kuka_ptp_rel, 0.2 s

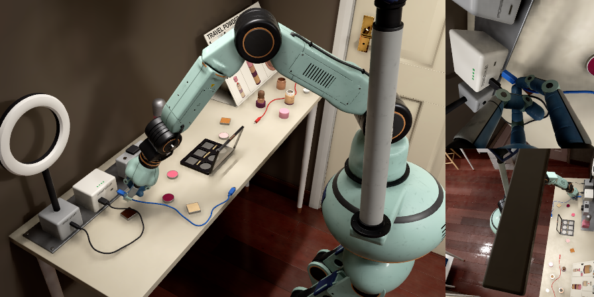R joints -32 45 93 136 -9 75, 545 344 179, 43 20 -88, -90 8 -42, 12, tips 0 28 101, 7 -3 141, -6 -3 140. Torso joints 285. Base. Camera -201 1034 1084, 42 -68 -60, -85 -53 0

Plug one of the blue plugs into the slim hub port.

PTP_REL {A1 0.27, A2 0.34, A3 -0.36, A4 1.13, A5 0.49, A6 -0.86}
GRIP(15.8)
